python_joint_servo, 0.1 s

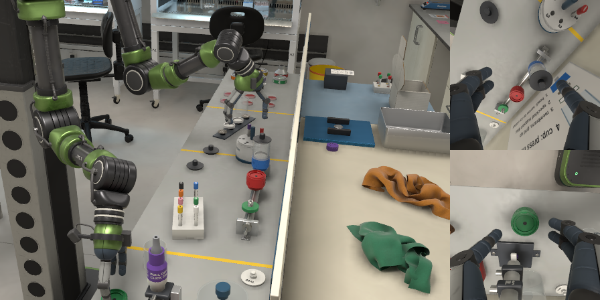R joints 44 -5 104 -25 -67 -139, 342 -534 892, 0 0 -100, -14 99 0, 74, tips 0 -46 146, 12 45 147, -12 45 147. L joints -19 11 111 -29 -93 -140, 536 115 1043, 0 0 -100, 87 49 0, 102, tips 0 60 146, 12 -59 147, -12 -58 147. Torso joints 737. Base. Camera 707 -1334 1622, -14 89 -43, 98 18 3
right.servo_j([0.768, -0.089, 1.809, -0.443, -1.170, -2.424])
right.gripper.move(0.074)
right.move_thumb(0.000, -0.046, 0.146)
right.move_index(0.012, 0.045, 0.147)
right.move_middle(-0.012, 0.045, 0.147)
left.servo_j([-0.340, 0.185, 1.946, -0.505, -1.618, -2.441])
left.gripper.move(0.102)
left.move_thumb(0.000, 0.060, 0.146)
left.move_index(0.012, -0.059, 0.147)
left.move_middle(-0.012, -0.058, 0.147)
torso.move(0.737)
base.move(0.000, 0.000, 0.000)

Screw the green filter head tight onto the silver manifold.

right.servo_j([0.765, -0.089, 1.795, -0.449, -1.157, -2.412])
left.servo_j([-0.254, 0.125, 2.036, -0.576, -1.698, -2.365])
left.gripper.move(0.093)
left.move_thumb(0.000, 0.056, 0.146)
left.move_index(0.012, -0.054, 0.147)
left.move_middle(-0.012, -0.053, 0.147)
